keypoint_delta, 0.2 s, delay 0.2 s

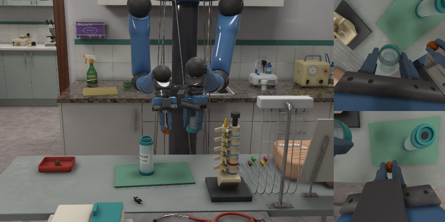R 0 466 1376, 8 92 -38, -97 0 -23, 17. L 103 433 1312, -3 100 -7, -67 3 74, 51. Base. Camera 634, 0 28 96, 100 -1 0

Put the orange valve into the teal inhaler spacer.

R465473454491500496499501503 L499500500508500492494500507 B500500500
